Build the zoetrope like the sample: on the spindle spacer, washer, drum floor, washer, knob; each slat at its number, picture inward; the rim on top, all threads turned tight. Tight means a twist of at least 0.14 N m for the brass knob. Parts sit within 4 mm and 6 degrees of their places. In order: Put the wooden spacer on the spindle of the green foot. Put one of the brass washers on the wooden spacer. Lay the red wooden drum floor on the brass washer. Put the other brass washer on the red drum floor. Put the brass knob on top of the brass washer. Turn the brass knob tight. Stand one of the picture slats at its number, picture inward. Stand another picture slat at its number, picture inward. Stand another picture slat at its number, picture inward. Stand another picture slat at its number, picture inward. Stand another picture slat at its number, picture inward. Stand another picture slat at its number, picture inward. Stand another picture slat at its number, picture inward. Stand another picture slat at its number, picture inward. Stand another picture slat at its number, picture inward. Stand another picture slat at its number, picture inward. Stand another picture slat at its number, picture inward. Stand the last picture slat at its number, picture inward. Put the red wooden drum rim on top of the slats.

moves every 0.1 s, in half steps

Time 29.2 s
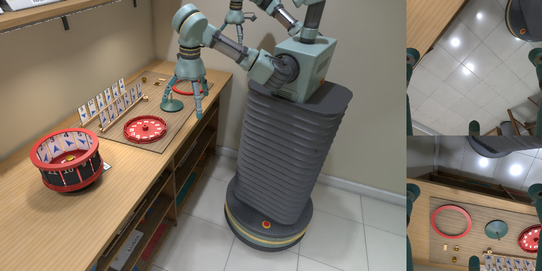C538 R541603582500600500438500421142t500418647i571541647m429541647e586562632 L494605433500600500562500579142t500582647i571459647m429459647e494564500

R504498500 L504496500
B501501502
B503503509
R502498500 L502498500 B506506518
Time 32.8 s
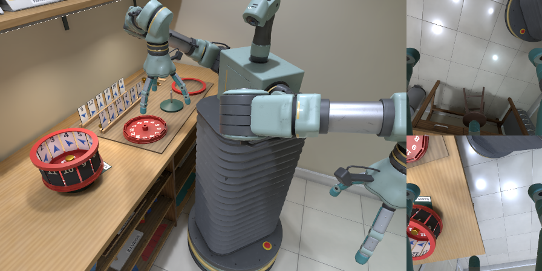C538 R472603433500600500543500410142t500418647i571541647m429541647e447562496 L584605325500600500457500590142t500582647i571459647m429459647e524564355

hold
R497502514t500506500i495497500m505497500
R494508527t500512500i490494500m510494500
R485520552500502500500t500511500i490494500m510494500
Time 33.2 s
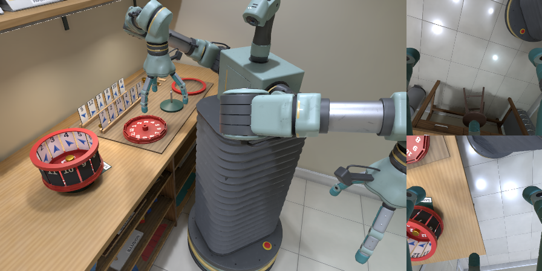C538 R471604435500600500543500410129t500427647i563536647m437536647e446563497 L584605325500600500457500590142t500582647i571459647m429459647e524564355

R477532578500504500500t500509499i491495499m509495499
R466546610500506500500t500506500i491495500m509495500
R458556632500506500500t500505500i490495500m510495500
R453564647500506500500t500506500i490494500m510494500
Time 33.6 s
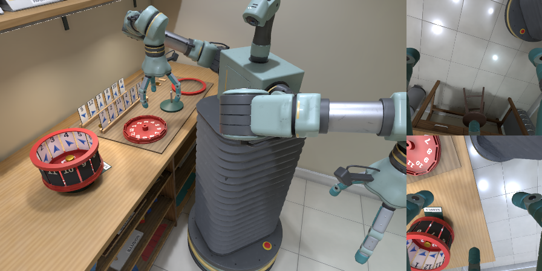C538 R465611451500600500540500409106t500436647i551530647m449530647e441569511 L584605325500600500457500590142t500582647i571459647m429459647e524564355

R454568655500506500500t500507500i490494500m510494500
R454568657500508500500t500508500i490494500m510494500
R454568657502508500500t500508500i490494500m510494500
R452568657502508500500t500508500i490494500m510494500
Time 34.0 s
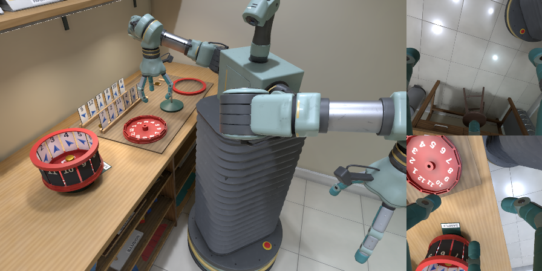C538 R458622475500600500537500407081t500446647i539523647m461523647e439578538 L584605325500600500457500590142t500582647i571459647m429459647e524564355

R452570657502508500500t500508500i490494500m510494500
R453570659t500508500i489494500m511494500
R453570659500506500500t500511500i489494500m511494500
R453568659500508500500t500512500i495497500m505497500
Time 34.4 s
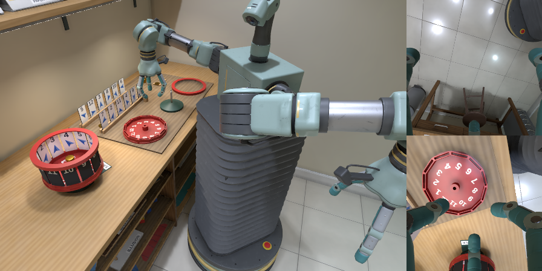C538 R450633500501600500533499406054t500458647i527516647m473516647e447588566 L584605325500600500457500590142t500582647i571459647m429459647e524564355

R452568657500508500500t500512500i495497500m505497500
R454568657500508502500t500512500
R454568657502508502500t500504499i493496498m507496498
R452568657502508502500t500514495i480489491m520489491
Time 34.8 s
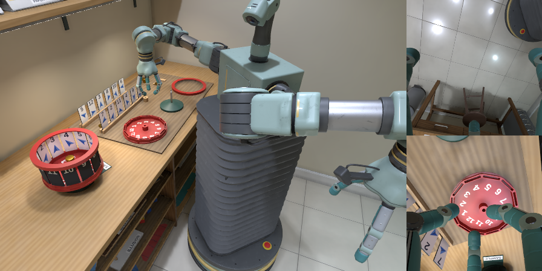C538 R442644525500600499529499404037t500470646i521512646m479512646e464597588 L584605325500600500457500590142t500582647i571459647m429459647e524564355

R452568657502508502500t500504499i496498499m504497499
R452568657t500513496i489493494m511493494
R452568657502506500500t500497502i511506504m489506504
R454568655502508500500
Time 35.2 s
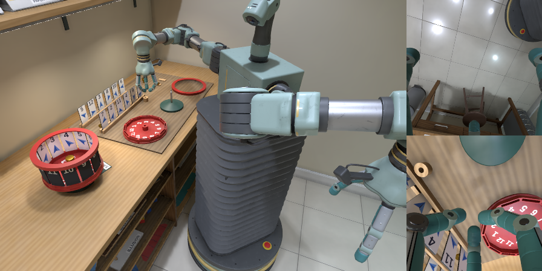C538 R434655549501600499526499403023t500477645i516509644m484509644e480603600 L584605326500600500457500590142t500582647i571459647m429459647e524564355

R456566649
R462558632502506502500
R468548611500506502500t500499501e531508511
R479538576e517508506
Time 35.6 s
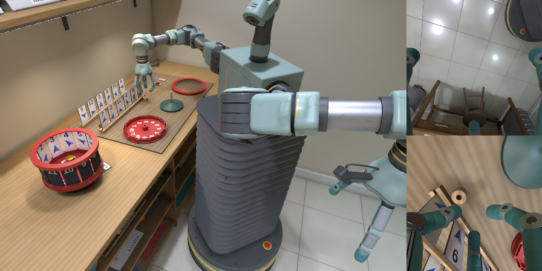C538 R428665569501600499522499403037t500473646i523513646m477513646e489604604 L584605326500600500457500590142t500582647i571459647m429459647e524564355

R488530547e508506501
R496520522e502504498
Re498502498
R500502502
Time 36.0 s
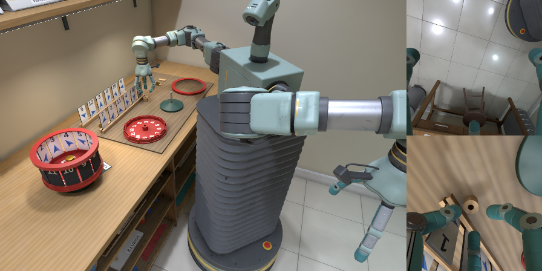C538 R427668573501600499522499402038t500473647i523513646m477513646e490605605 L584604326500600500457500590142t500582647i571459647m429459647e524564355

hold
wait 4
R504496498
R504494498
hold
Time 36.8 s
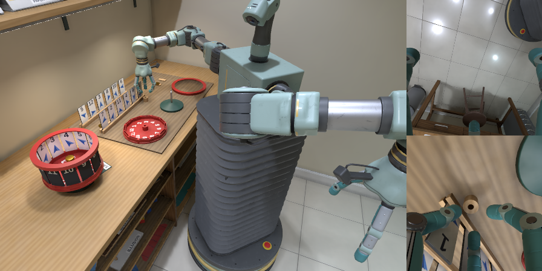C538 R427668573500600499522499402038t500473647i523513646m477513646e490605605 L584605326500600500457500590142t500582647i571459647m429459647e524564355

hold
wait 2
R504504500502500502500
R506514501
R506530501
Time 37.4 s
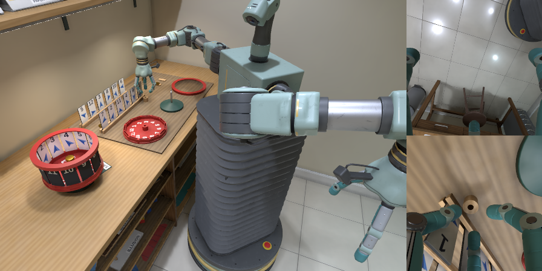C538 R427669573500600500522500402038t500473647i523513646m477513646e490605605 L584605326500600500457500590142t500582647i571459647m429459647e524564355

R504540502
R502548500
R502550500
R502544500
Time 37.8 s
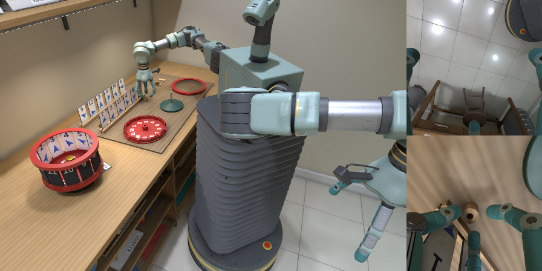C538 R427676573500600500522501402038t500473647i523513646m477513646e490605605 L584605326500600500457500590142t500582647i571459647m429459647e524564355

R502534500
R504520500
hold
R502502500
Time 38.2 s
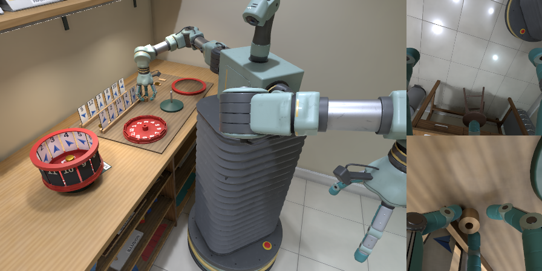C538 R427681573500600500522500402038t500473647i523513646m477513646e489605604 L584605326500600500457500590142t500582647i571459647m429459647e524564355

hold
hold
hold
Rt500505500i497498500m503498500
Ri496498500m504498500
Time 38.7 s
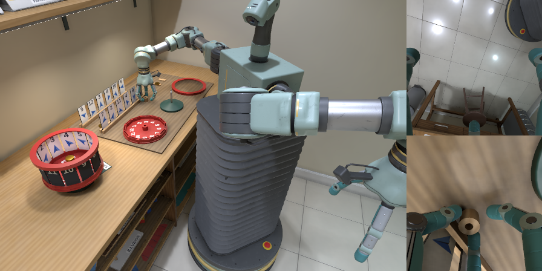C538 R427681573500600500522500402036t500474647i523513646m477513646e489605604 L584605326500600500457500590142t500582647i571459647m429459647e524564355

Rt500505500
Rt500505500i496498500m504498500
Rt500501500i496498500m499500500
Ri496498500m499500500
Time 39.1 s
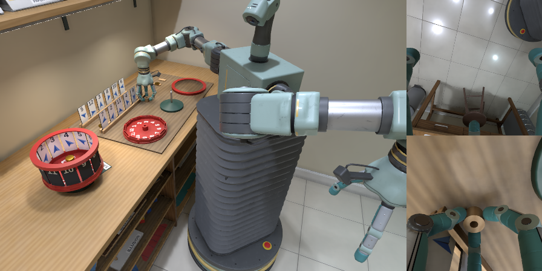C538 R427681573500600500522500402026t500480647i518511646m481511647e489605604 L584605326500600500457500590142t500582647i571459647m429459647e524564355

Ri496498500
Ri496498500
Ri496497500
Ri496497500
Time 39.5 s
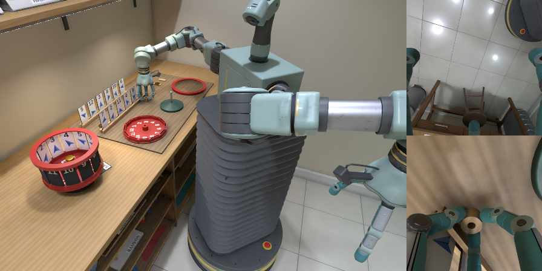C538 R427681573500600500522500402025t500478647i514509647m479512647e489605604 L584605326500600500457500590142t500582647i571459647m429459647e524564355

Ri498499500
Rt500506498i495497497m506497498
Rt500510496i490494494m512493495
Rt500512495i487492492m515491493
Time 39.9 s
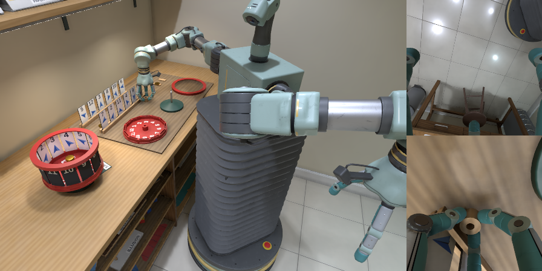C538 R427681573500600500522500402022t500480647i512507646m480511646e489605604 L584605326500600500457500590142t500582647i571459647m429459647e524564355

hold
Ri488494493
hold
hold
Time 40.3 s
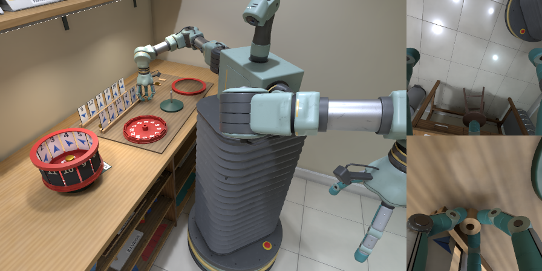C538 R427681573500600500522500402020t500481646i511506646m480511646e489605604 L584605326500600500457500590142t500582647i571459647m429459647e524564355

R502486500
R506472499500498500500
R518450494500494500500
R531428489500490500500
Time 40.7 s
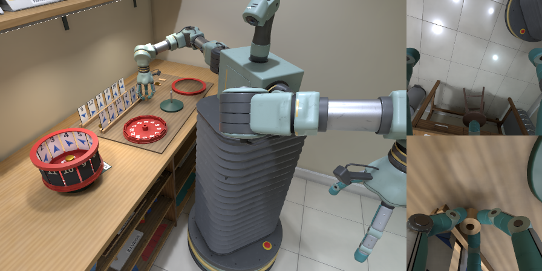C538 R428678573500600500522500403020t500481646i511506646m480511646e490605605 L584605326500600500457500590142t500582647i571459647m429459647e524564355

R553402483500484500500e540500514
R570382479500478500500e546498518
R588372474500474500500t500511495i488494493m516491492e550498517
R601376468500472500500t500513494i486493492m518490491e552496517
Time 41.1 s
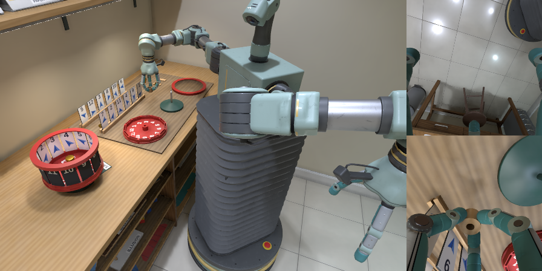C538 R437662570499600500532500405020t500481646i511506646m480511646e497605607 L584604326500600500457500590142t500582647i571459647m429459647e524564355

R613400465500472498500t500515493i484492490m520489489
R621432463500474498500i483491489m520488488
R615470465500476498500
R600500469500480498500
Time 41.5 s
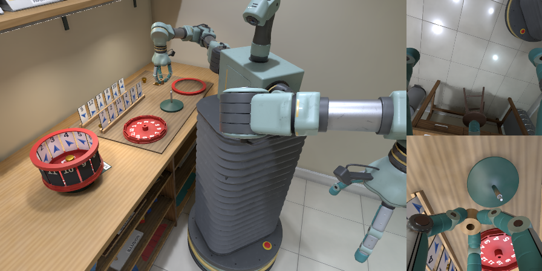C538 R455649564499600500546501411020t500481646i511506645m481511646e507605610 L584605325500600500457500590142t500582647i571459647m429459647e524564355

R570518477
R543526486t500510496i489495494m514491493
R522520494
hold
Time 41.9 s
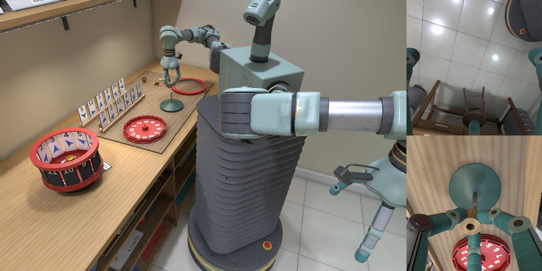C538 R463652561500600500551500414020t500481646i511506645m481511646e512606611 L584605325500600500457500590142t500582647i571459647m429459647e524564355

hold
hold
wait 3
R500498502
hold
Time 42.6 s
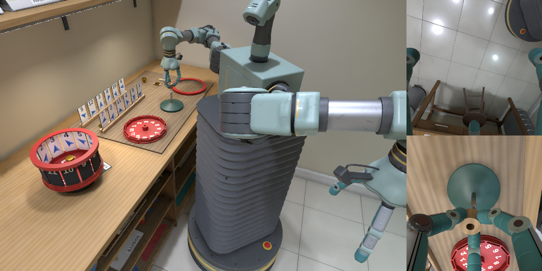C538 R464653561500600500551500414020t500481646i511506645m481511646e512606611 L584605325500600500457500590142t500582647i571459647m429459647e524564355

hold
R502500502
Rt500511495i489496494
hold
hold
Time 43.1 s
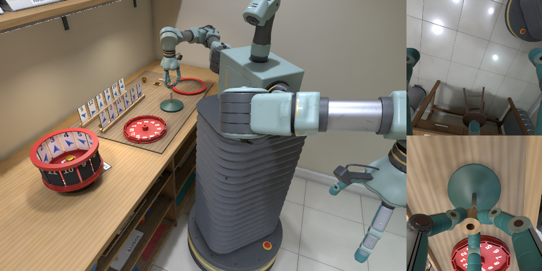C538 R464653562500600500551500414020t500481646i511506646m481511646e512606611 L584605325500600500457500590142t500582647i571459647m429459647e524564355

hold
R504500500
R506502499500500502500
R510504499498500504500
R510506501
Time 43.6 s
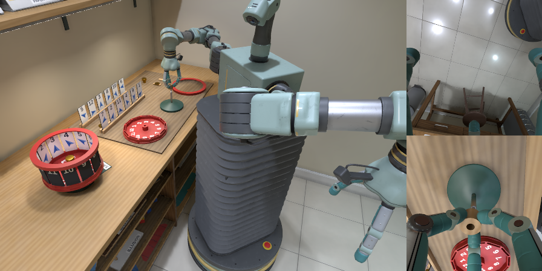C538 R464654562499600500551500414020t500481646i511507646m481511646e513606611 L584605325500600500457500590142t500582647i571459647m429459647e524564355

R510508501e508512499
R508510499
R504512500500500502500
R502512500
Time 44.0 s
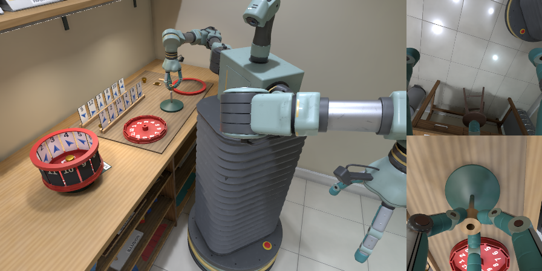C538 R465655562498600499551500414020t500481646i511507646m481511646e515608611 L584605325500600500457500590142t500582647i571459647m429459647e524564355

R502512502 L502498500
R502512502
R502512500
R502514500
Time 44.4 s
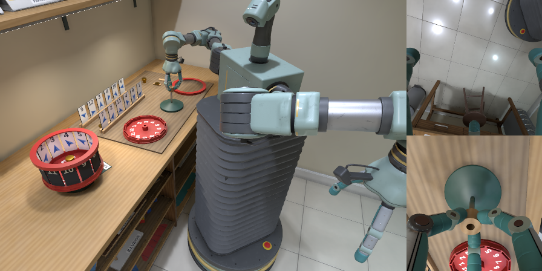C538 R465658562498600500550501414020t500481646i511507646m481511646e516608611 L584605325500600500457500590142t500582647i571459647m429459647e524564355

R502512500
R502510500
Ri489497495m515490492
hold
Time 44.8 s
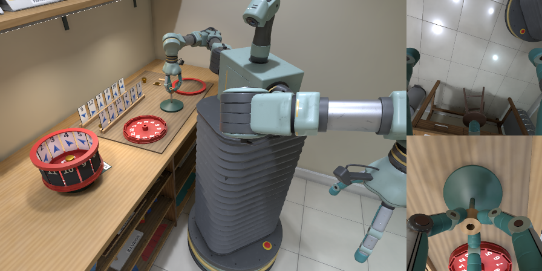C538 R465660562498600500551501414020t500481646i511507646m481511646e516608611 L584605325500600500457500590142t500582647i571459647m429459647e524564355

hold
hold
R502508500
R502520500
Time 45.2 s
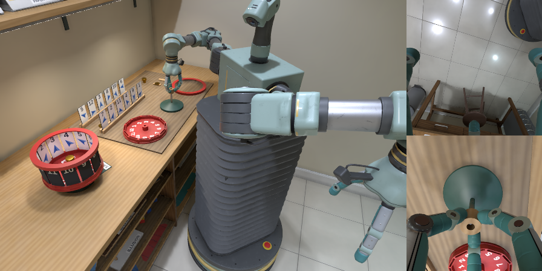C538 R465660562498600500550501414020t500481646i511507646m481511646e516608611 L584605325500600500457500590142t500582647i571459647m429459647e524564355

R504542500
R504558500
R504564500e502518498
R504560500t500512494i487495493m517490490
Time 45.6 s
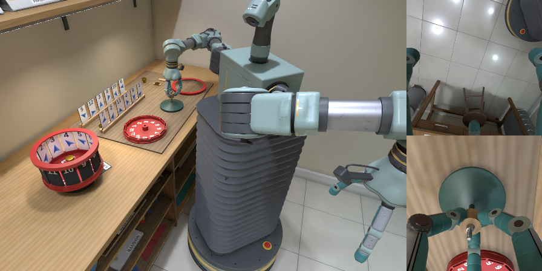C538 R465668562498600500551501414020t500481646i511507646m480511646e516610611 L584605325500600500457500590142t500582647i571459647m429459647e524564355

R502546500t500514493i485494492m519489489
R504534500t500515493i483493491m521488488
Ri484493491
hold
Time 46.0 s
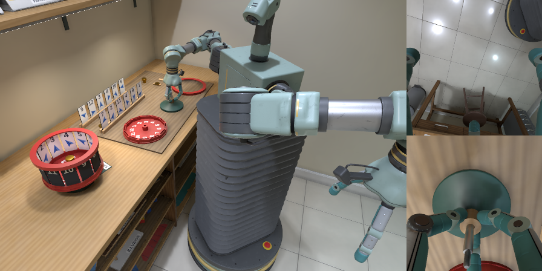C538 R465675562498600500550501414020t500481646i510507646m480511646e517611611 L584605325500600500457500590142t500582647i571459647m429459647e524564355

hold
R502500500
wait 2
R502498500t500511495i488495494m516491492
R502496500t500504498i496498498m506497498
R502486500t500499500i501500500m499500500
R502472500t500498500i502501500m498501500
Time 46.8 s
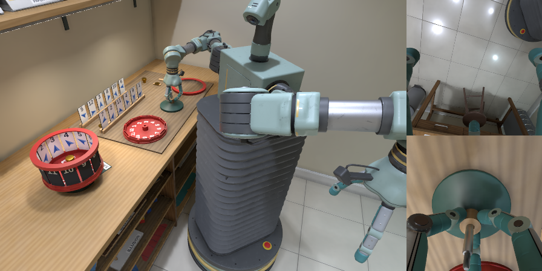C538 R465675562498600500550501414022t500480646i511507646m479511646e517611611 L584605325500600500457500590142t500582647i571459647m429459647e524564355

R502446500t500497500i502502500m498501500
R502420500t500496500i503502500m497502500
R502394502t500494500i511506500m495504500e492484501
R501382506500498500500m497502500
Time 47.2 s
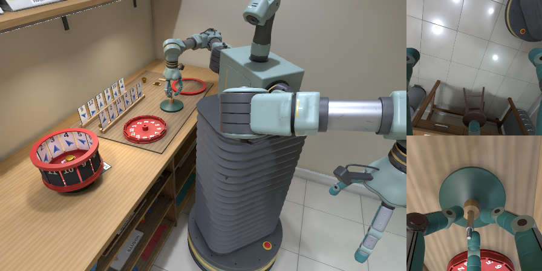C538 R465667562498600500550501414029t500476646i514509646m477513646e517609611 L584605325500600500457500590142t500582647i571459647m429459647e524564355

R492392519m500501500
R482414540500496498500i504502501m501499500
R464444570500494498500
R451470599500492498500e514476503
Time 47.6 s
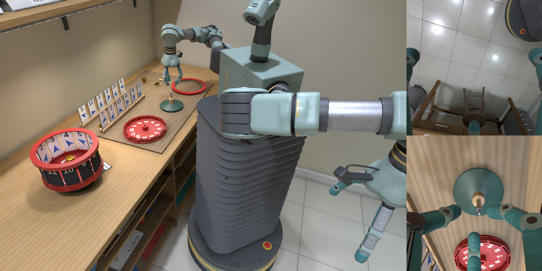C538 R462650567498600499552501415040t500472646i524514647m475514646e516605611 L584605325500600500457500590142t500582647i571459647m429459647e524564355

R437488624500492500500e514482501
R431502641502490500500e502484500
R427518647502490500500
R427536647502488500500
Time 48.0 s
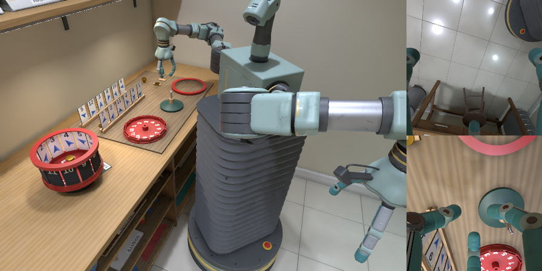C538 R452650587499600499556500417040t500472646i524514647m475514646e518602611 L584605325500600500457500590142t500582647i571459647m429459647e524564355

R429556641502488500500
R432572637502488500500
R436584631504490500500e443514491 Le498502500
R441588622504490500500e435518488
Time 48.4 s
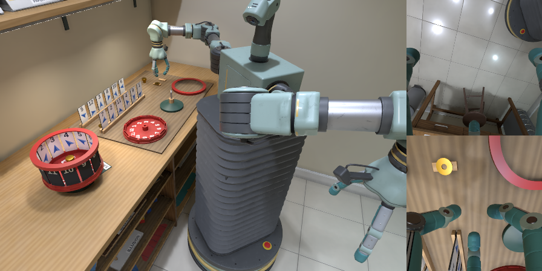C538 R441660608500600499561499421040t500472646i524514647m475514646e511602611 L584605325500600500457500590142t500582647i571459647m429459647e524564355

R448580607504490500500e432518484
R458568590e436516484 Le500502500
R472552563502494502500
R483538538
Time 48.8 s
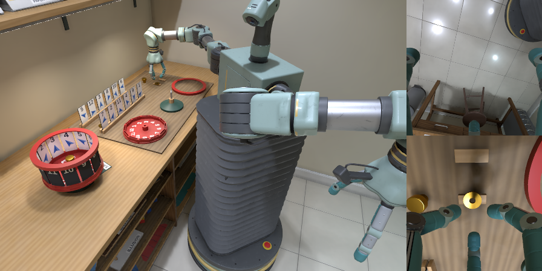C538 R433672624501600499565499424040t500472646i524514647m475514646e501605609 L583604326500600500457500590142t500582647i571459647m429459647e524564355

R494524517
hold
hold
hold
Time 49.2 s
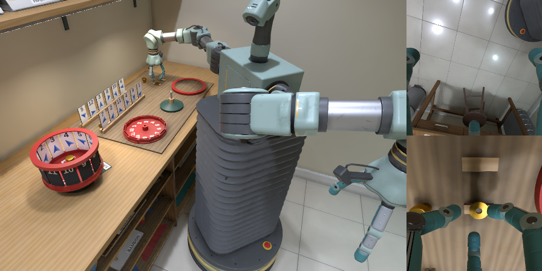C538 R432675626500600500565500424040t500472646i524514647m475514646e500605608 L584605326500600500457500590142t500582647i571459647m429459647e524564355

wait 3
R502496498
hold
hold
R508500495t500497500i503502500m498502500
R513504493
R516512495i502501500
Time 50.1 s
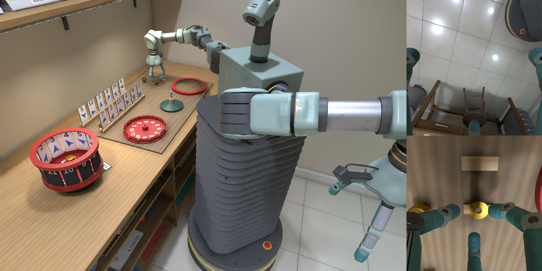C538 R433675625500600500565500424044t500470646i526515647m474515646e500605608 L584605326500600500457500590142t500582647i571459647m429459647e524564355

R514520495
R510528497500502500500
R508530497
R506528497
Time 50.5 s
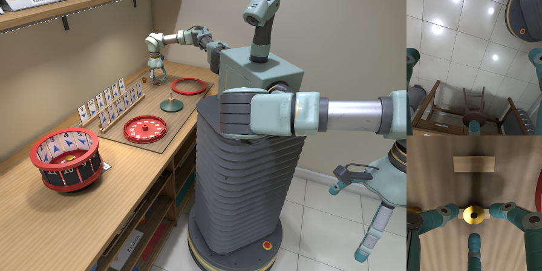C538 R434680625500600500565500424046t500469646i527515647m473516646e501606608 L584605326500600500457500590142t500582647i571459647m429459647e524564355

R504524500
hold
R502506500
hold
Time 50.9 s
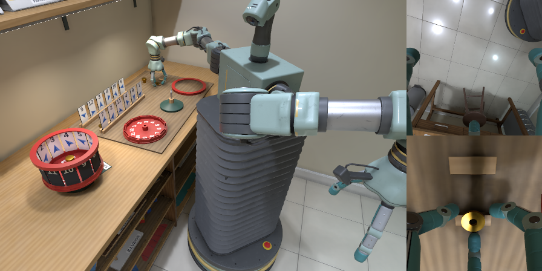C538 R434683625500600500565500424046t500469646i527515647m473516646e501606608 L584605326500600500457500590142t500582647i571459647m429459647e524564355

hold
hold
R502488500t500502500i496498499m502498500
R502478500t500506498i490495496m508495497
R504458500t500502500i496498499m503498499
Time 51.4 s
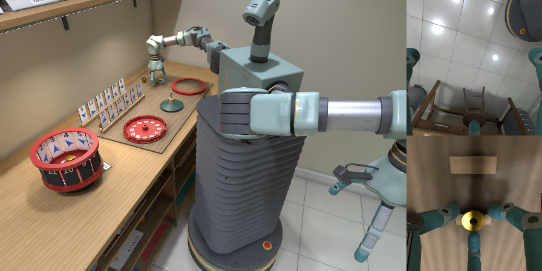C538 R434682625500600500565500424039t500472646i523513645m476514646e501606608 L584605326500600500457500590142t500582647i571459647m429459647e524564355

R504444500t500498501i503502501m498501501
R504444500i506503502
R504456502
R504478502
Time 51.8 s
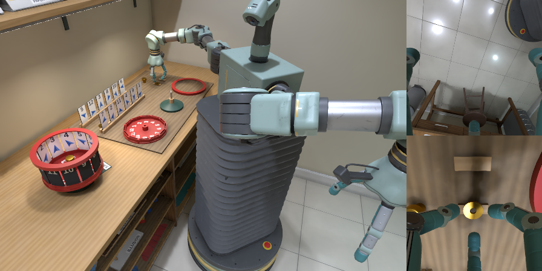C538 R435675625500600500565500424043t500470647i525515646m475515647e502604609 L584605326500600500457500590142t500582647i571459647m429459647e524564355

R502496502
R502504502
hold
hold
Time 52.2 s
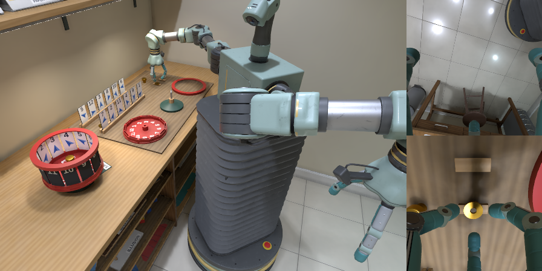C538 R435675625500600500565500424044t500470647i526515646m474515647e502604609 L584605326500600500457500590142t500582647i571459647m429459647e524564355

hold
hold
R502500498t500501500i499499500m501499500
R500506496t500506498i493496498m507496498e498510500 Le498500500
R499514494500498502500t500504500i497499500m503499500
